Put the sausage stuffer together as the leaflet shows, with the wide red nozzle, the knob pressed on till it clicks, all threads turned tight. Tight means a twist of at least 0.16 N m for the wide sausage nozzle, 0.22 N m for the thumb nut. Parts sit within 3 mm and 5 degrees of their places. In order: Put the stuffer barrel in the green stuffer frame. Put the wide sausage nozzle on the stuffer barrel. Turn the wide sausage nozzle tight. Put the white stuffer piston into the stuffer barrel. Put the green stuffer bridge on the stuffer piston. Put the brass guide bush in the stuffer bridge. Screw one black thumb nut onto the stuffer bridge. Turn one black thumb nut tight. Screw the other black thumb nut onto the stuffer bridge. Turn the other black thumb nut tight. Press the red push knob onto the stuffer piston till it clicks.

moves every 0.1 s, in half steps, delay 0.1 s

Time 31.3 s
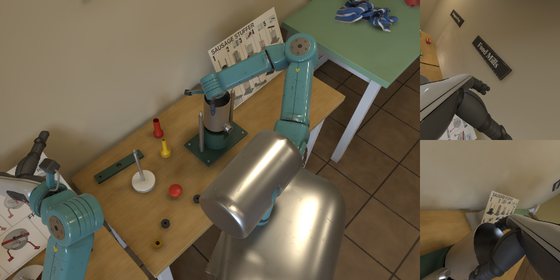C555 R506755471502600501524499597096t516493624i521605623m504603626e566680453 L406642346472511595594486530096t515512623i521394624m504394625e429699279

R500506500
R500506500
R498506500
R500508498
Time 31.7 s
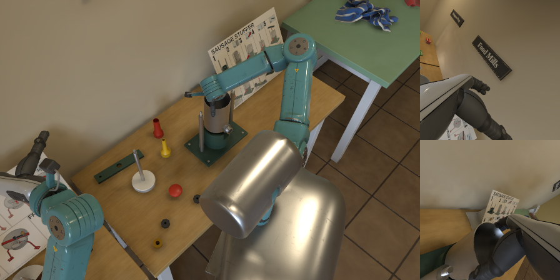C555 R506757471503600501524498597096t516493624i521605623m504603626e565681453 L406642346472511595594486530096t515512623i521394624m504394625e429699279

R500508498
R500508498
R500506500
R500506500t497522501i499470504
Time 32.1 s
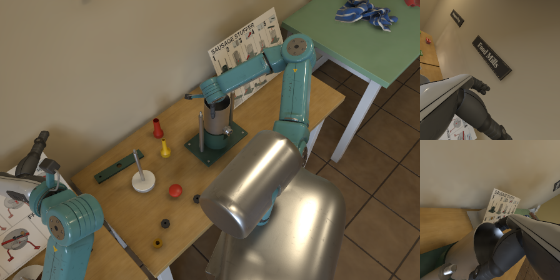C555 R506760471503600501524499597096t516493624i521605623m504603626e565682453 L406642346472511595594486530096t515512623i521394624m504394625e429699279

R500508500
R500508500
R500506500
R500506498
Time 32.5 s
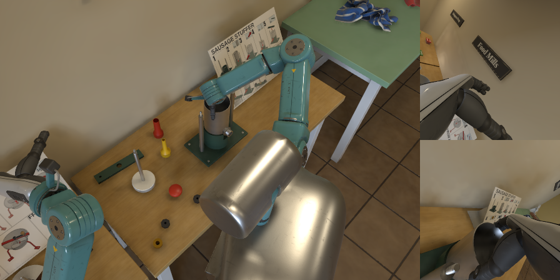C555 R506762471503600501524499597096t515493624i522605623m504603626e564683454 L406642346472511595594486530096t515512623i521394624m504394625e429699279

R498506498
R498508500
R500506500
R500506500
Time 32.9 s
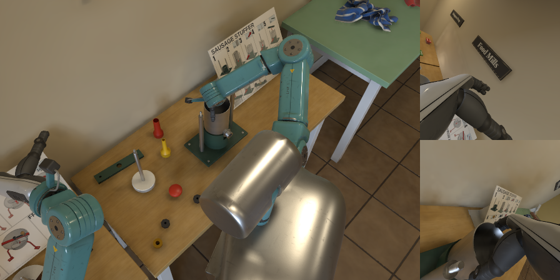C555 R506764471503600501524499597096t515493624i522605623m504603626e563683454 L406642346472511595594486530096t515512623i521394624m504394625e429699279

R500508498
R500508500
R500506500
R500506500
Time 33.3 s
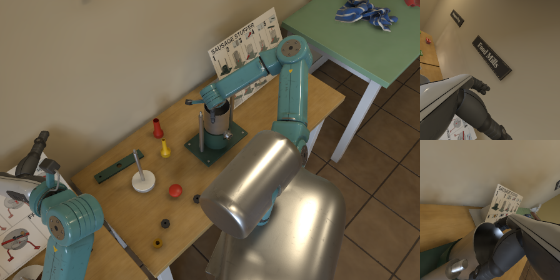C555 R506767471503600501524499597096t515493624i522605623m504603626e562684455 L406642346472511595594486530096t515512623i521394624m504394625e429699279

R500506498
R500508498
hold
R500500500
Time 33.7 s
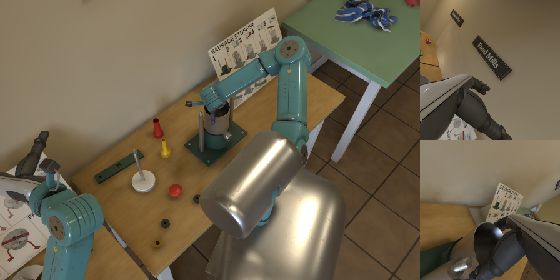C555 R506769471502600501524498597096t515493624i522605623m504603626e561685455 L406642346472511595594486530096t515512623i521394624m504394625e429699279

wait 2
Rt497521502i497474505m502480500
R500502498500500498500t499510502i499487504m501489501
Rt500501500i500499500m499500500
R500500498t500501500i500499500m500501500
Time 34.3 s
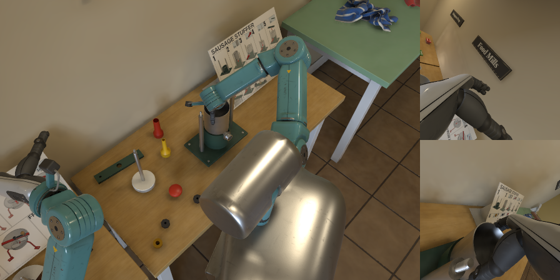C555 R506769471503600501524498597096t515491623i522608622m505603626e561685455 L406642346472511595594486530096t515512623i521394624m504394625e429699279

Rt500500501i500500499m500502500
R500498500t500498500i500500499
R500494500t500498500i500501499m500503499
R500480500t500493497i499509495m500507496
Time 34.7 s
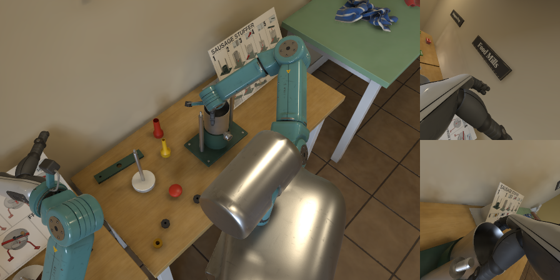C555 R506768471503600500524499597096t515488623i523609621m504607626e561684455 L406642345472511595594486530096t515512623i521394624m504394625e429699279

R500466500t500491496i499512494m500507496
R500448500t500495497i499508496m500503498
R498436500t500499499i499501500e521472488
R498428500i500497502e519468485
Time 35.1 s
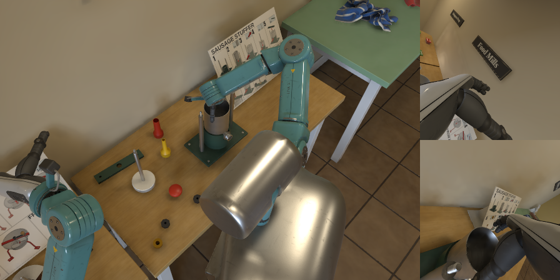C555 R506758471503600501524499597096t515481620i521619616m504612622e564681453 L406642346472511595594486530096t515512623i521394624m504394625e429699279

R498428500500500500500t500501501i500496503e519472485
R497434506500500502500i500496502e521480488
R496446511499500506500i500496502e522490490
R493470525500500512500t500501500i500496503
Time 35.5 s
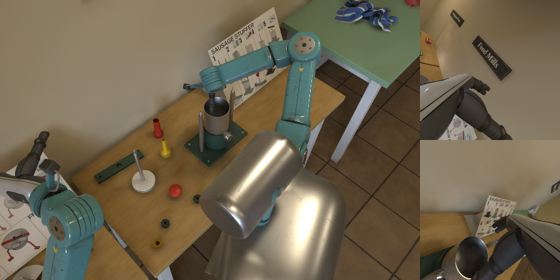C555 R505745472501600501524499597096t515482621i521614619m504612622e569677450 L406642345472511595594486530096t515512623i521394624m504394625e429699279

R492496541498502520500i500497503
R490522563497504528500
R491544580494506531500
R492560588494508531500i500499500e527558509
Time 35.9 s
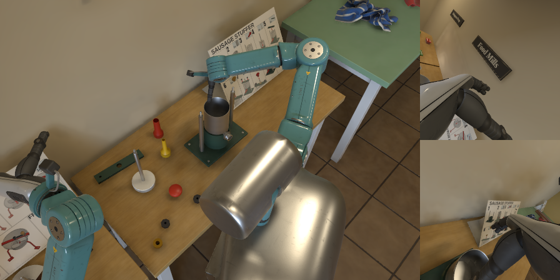C555 R502748484483599498526507596096t515483620i521611622m504612622e576687452 L406642346472511595594486530096t515512623i521394624m504394625e429699279

R489568590493508529500e508550510
R484572585492506523500e495572515
R480570576493504515500
R474562552495502505500e472664511
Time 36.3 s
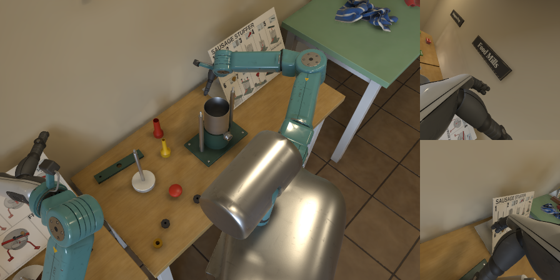C555 R499761501467594493528517594096t515483620i521611621m504612622e576704455 L406642345472511595594486530096t515512623i521394624m504394625e429699279

R468552529495500495500
R450542505498496489500
R428538482501490484500
R411534465504486480500
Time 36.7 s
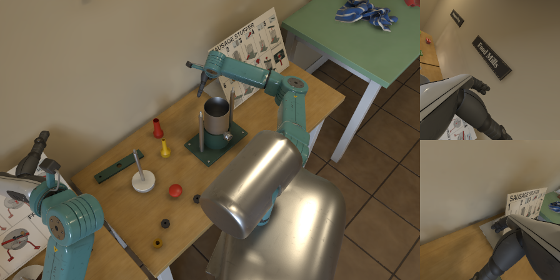C555 R489771503473596489526518595096t515483620i521611621m504612622e563730455 L406642346472511595594486530096t515512623i521394624m504394625e429699280

R401526451506484479500e392542490
R401522443508484479500e395528484
R402518437510482481500e400524479
R402520437509482485500e403522474
